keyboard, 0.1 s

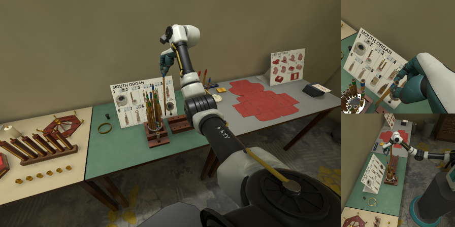R -36 353 672, -22 96 -14, -51 1 86, 0, tips 15 37 124, 17 58 125, 7 45 63, -10 42 56, -22 42 51. Base. Head -32 44. Camera 762, 0 70 72, 100 0 0

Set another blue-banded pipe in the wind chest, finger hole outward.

> a15 f1 s2 q2
